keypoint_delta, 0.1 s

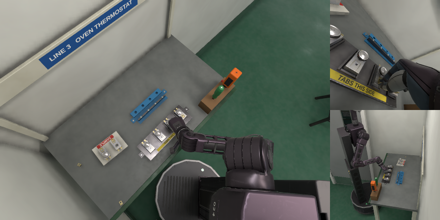R 107 957 237, 13 98 14, -53 -5 85, 0, tips 12 32 105, 14 43 105, 5 37 58, -8 34 52, -17 34 47. Base. Camera 1824, 6 95 32, 100 -6 0

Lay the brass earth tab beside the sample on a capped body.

R500500500503501496498500504t501494499i499509501m500500500r500500500l500500500 B500500500
